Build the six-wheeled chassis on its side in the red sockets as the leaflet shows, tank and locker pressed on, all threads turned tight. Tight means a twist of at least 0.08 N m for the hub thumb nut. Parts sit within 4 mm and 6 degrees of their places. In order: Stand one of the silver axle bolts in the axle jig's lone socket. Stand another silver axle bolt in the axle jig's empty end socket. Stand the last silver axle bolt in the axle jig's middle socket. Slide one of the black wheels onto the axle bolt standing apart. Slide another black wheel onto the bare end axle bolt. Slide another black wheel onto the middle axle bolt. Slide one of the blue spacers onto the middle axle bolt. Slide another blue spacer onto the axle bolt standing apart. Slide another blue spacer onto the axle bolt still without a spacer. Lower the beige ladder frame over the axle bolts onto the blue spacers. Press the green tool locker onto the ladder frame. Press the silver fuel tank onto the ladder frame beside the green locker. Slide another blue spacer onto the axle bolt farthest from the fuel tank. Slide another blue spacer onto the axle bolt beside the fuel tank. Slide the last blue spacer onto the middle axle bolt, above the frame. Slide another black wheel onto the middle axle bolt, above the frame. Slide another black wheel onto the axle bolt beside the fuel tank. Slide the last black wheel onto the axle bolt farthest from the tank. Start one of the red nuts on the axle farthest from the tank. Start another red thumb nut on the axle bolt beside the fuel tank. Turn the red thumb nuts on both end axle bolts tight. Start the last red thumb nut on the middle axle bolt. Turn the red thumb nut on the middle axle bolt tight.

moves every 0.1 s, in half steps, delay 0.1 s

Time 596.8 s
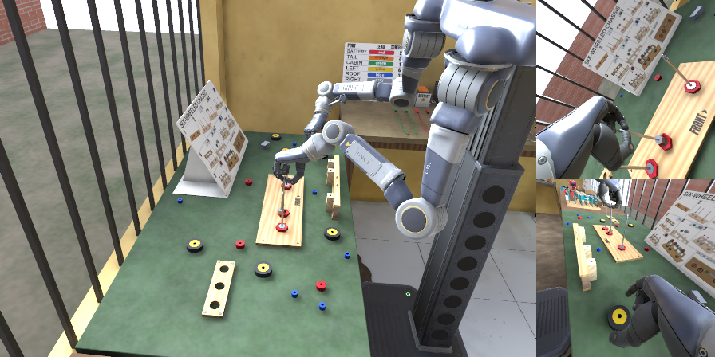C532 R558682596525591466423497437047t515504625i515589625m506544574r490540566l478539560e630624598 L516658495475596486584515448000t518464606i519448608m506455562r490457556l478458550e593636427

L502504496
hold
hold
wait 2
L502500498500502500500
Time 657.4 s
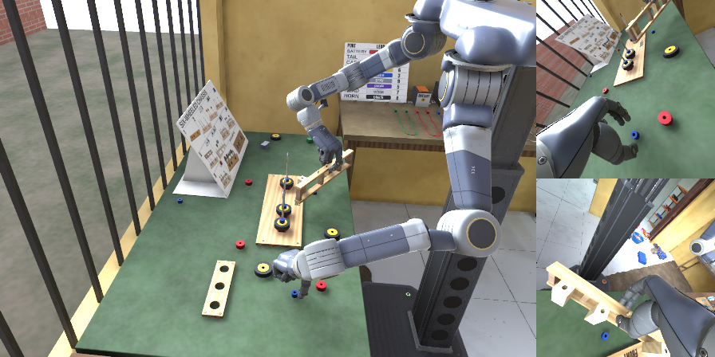C532 R554661529502600499573498432015t515531624i523561625m507561625r490541557l479540552e583610599 L522681416498600505541505409041t515481624i524425626m506425625r490460566l479461559e605625401

R469474485498556502500 Lt500499500m500502500
R469474485500558500500 Lt500495499i500504499m500503499r500500497l500500498
R470476483500558500500r500502499 Lt500499500i500502500m500501500r499500500l500501500
R472476483500556502500 Li500499500r500500501l500500501
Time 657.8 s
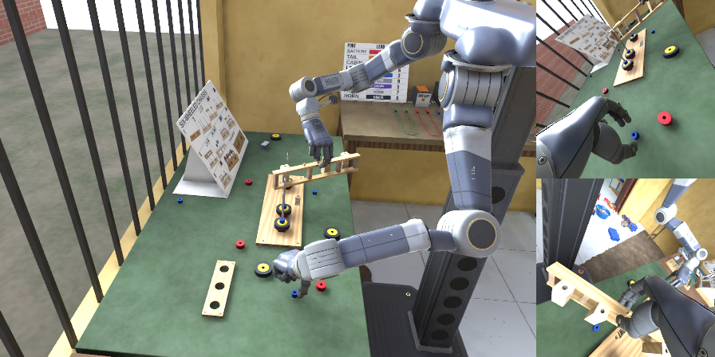C532 R547656525501600498536498407015t515531624i523561625m507561625r490542556l478541551e589612601 L522681416498600505541505409034t515478624i524429625m506428625r490460565l479461559e605625401

R472474483500556502500e514506501 Li500498500
R470474483500558500500e510506499 Li500499500
R470476483500558500500e506508497
R470476483498556502500e503508492
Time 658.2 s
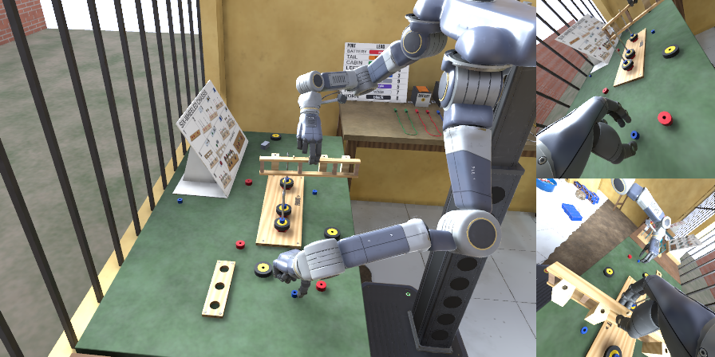C532 R539651521500600498493498400015t515531624i523561625m507561625r490543556l478541551e592614601 L522681416498600505541505409034t515478624i524429625m506429625r490460566l479461560e605625401

R472474483500556502500
R472474483500558500500
R472476481498558500500
R470476481500556500500
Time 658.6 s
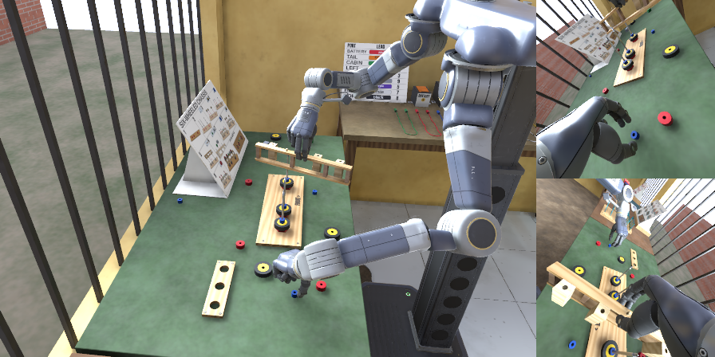C532 R532646517499600499451498413014t515531624i523561625m507561625r490543556l478541551e591616598 L522681416498600505541505409034t515478624i524429625m506429625r490460566l479461560e605625401

R470474483500556500500
R472474483500558502500
R472476483500558502500
R470474483500558500500e446494456
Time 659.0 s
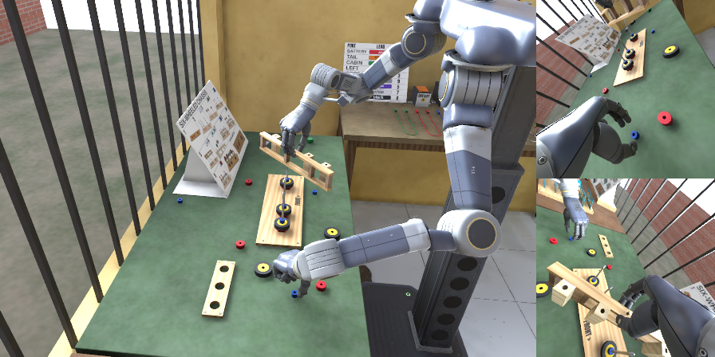C532 R525640513498600499418498442014t515531624i523561625m507561625r490543556l478541551e585619591 L522681416498600505541505409034t515478624i524429625m506429625r490460566l479461560e605625401

R470474483500558500500e441486452
R470476483500556500500e441484446
R474476483500554500500e445482444
R475480485500550502500e453480447
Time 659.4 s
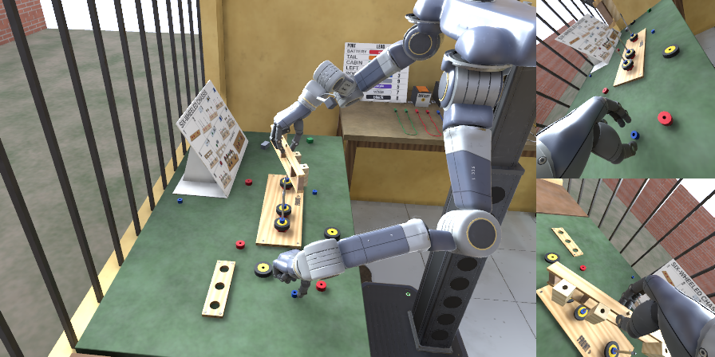C532 R518635509498600500402498483014t515531624i523561625m507561625r490543556l478541551e573617580 L522681416498600505541505409034t515478624i524429625m506429625r490460566l479461560e605625401

R485498490500534502500
R494516495500516500500
R500516502
R502508502i499489496
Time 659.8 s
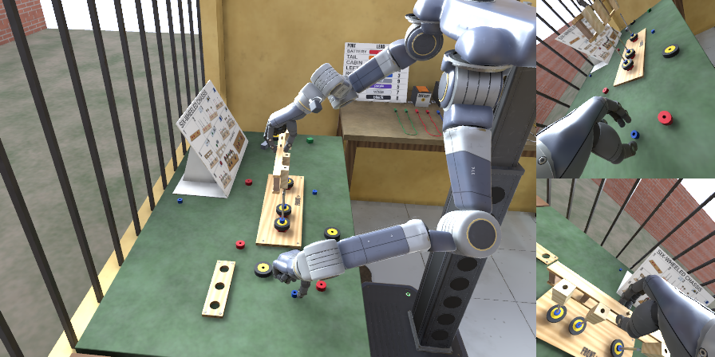C532 R513635506498600500400498510014t515531624i523561625m507561625r490543556l478541551e567615571 L522681416498600505541505409034t515478624i524429625m506429625r490460566l479461560e605625401

hold
hold
hold
hold
